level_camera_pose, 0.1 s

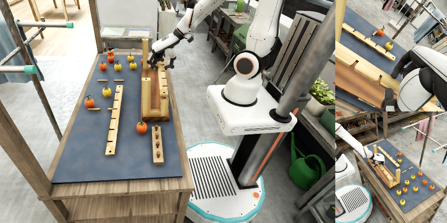R -5 519 967, 0 100 0, -100 0 -8, 16, tips 24 41 155, 25 92 156, 9 64 89, -15 61 79, -31 60 72. Base. Camera 1484, 4 64 76, 100 -6 0
R499630492500600500400500492016t500500500i500500500m500500500r500500500l500500500 B500500500

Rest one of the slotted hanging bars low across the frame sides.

R498630491500600500400500492001t502516494i503483493l501499500
